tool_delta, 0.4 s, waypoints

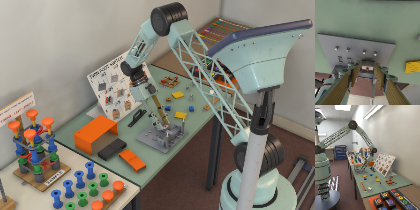R 38 1394 1747, 47 82 -33, 58 0 81, 46. Base. Camera 1443, 1 59 81, 100 -1 0

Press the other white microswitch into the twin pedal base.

R498500497500500500501 B500500500
